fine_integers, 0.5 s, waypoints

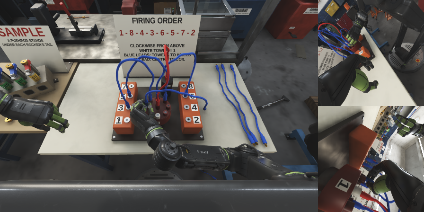R 378 52 994, 96 -17 -20, 17 99 0, 8, tips 15 36 123, 23 59 126, 6 59 125, -10 43 56, -22 42 51. L 277 369 994, 0 -1 -100, -1 100 -1, 41, tips 15 -19 124, 23 -74 125, 7 -75 125, -10 -41 66, -21 -40 59. Base. Head 0 57. Camera 91 3 1428, 54 0 -84, 0 -100 0
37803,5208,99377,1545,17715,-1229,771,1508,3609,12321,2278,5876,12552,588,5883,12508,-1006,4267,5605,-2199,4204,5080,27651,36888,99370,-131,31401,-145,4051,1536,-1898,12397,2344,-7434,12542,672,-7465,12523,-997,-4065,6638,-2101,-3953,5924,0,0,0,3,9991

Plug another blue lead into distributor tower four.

37788,5279,99537,1557,17680,-1240,1190,1546,3238,12349,2297,6206,12569,574,6203,12522,-1017,4286,5592,-2145,4160,5109,27638,36896,99380,-132,31392,-129,4032,1521,-1880,12400,2349,-7482,12520,668,-7508,12537,-1003,-4059,6585,-2153,-3957,5857,0,0,0,-1,9990
